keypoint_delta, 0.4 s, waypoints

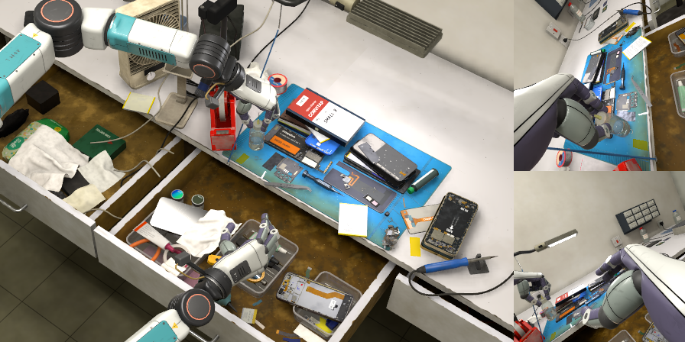R 46 1371 1002, 5 24 97, 94 -34 3, 56, tips 15 12 122, 21 84 123, 4 83 123, -13 84 120, -28 84 106. L 65 1392 1294, 1 100 7, -100 1 3, 14, tips 14 -32 122, 23 -61 123, 6 -62 123, -8 -29 64, -17 -31 56. Camera 1521, 3 77 64, 100 -5 0

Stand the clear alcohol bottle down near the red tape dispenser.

R500500501t500500500i500500500m500500500r500500500l500500500 L496537533516501490488500500t502486495i499508498m500506498r500500499l500500501
